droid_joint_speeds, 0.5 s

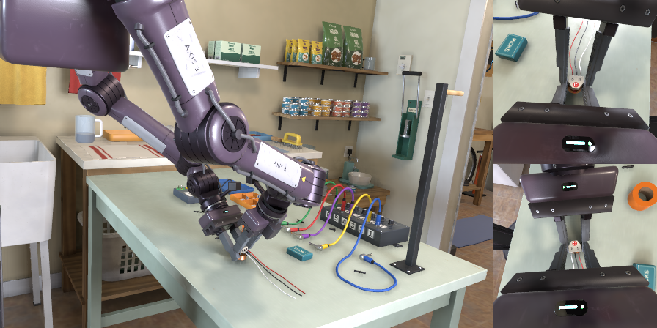R joints 27 -1 -19 44 -66 -47 -31, 458 27 44, -15 50 -85, 95 30 1, 32. L joints 23 29 -59 66 -34 3 16, 455 38 18, 21 -69 -69, -95 -30 1, 28. Torso joints 916. Base. Camera -64 -783 448, 52 83 -20, 85 -51 8

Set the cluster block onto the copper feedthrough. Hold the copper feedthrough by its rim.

[-0.02, -0.02, 0.00, 0.08, -0.04, -0.04, 0.08, 0.71, 0.00, 0.00, 0.00, 0.00, 0.00, 0.00, 0.00, 1.00, 0.000, 0.000, 0.000, 0.000]
